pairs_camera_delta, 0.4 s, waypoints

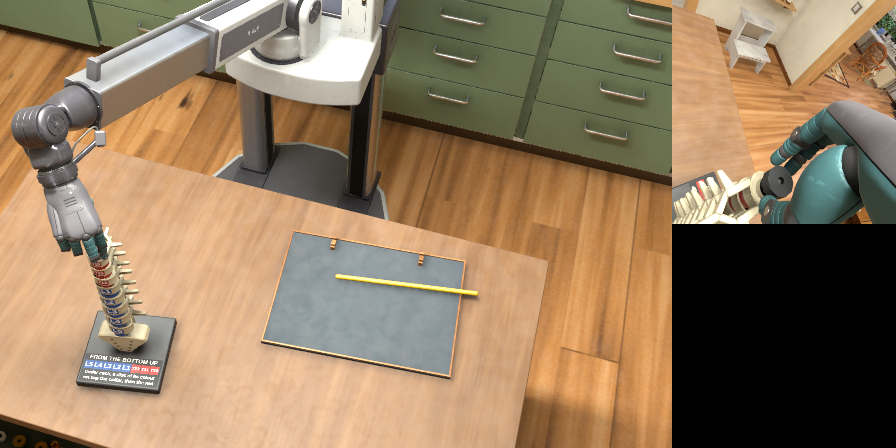R -419 38 1504, -3 60 80, 46 72 -52, 28, tips 15 26 122, 24 69 124, 6 69 123, -9 31 78, -18 32 69. Base. Camera 1615, 3 -60 -80

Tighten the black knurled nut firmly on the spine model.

position x=+0 y=+0 z=+0 rotation rx=+0.0 ry=+0.9 rz=+1.3 grip=-21 thumb thumb_x=+0 thumb_y=+2 thumb_z=+0 index index_x=+0 index_y=-6 index_z=+0 middle middle_x=+0 middle_y=-9 middle_z=+0 ring ring_x=+0 ring_y=+0 ring_z=+0 little little_x=+0 little_y=+0 little_z=+1 | base forward=+0 left=+0 turn_left=+0.0
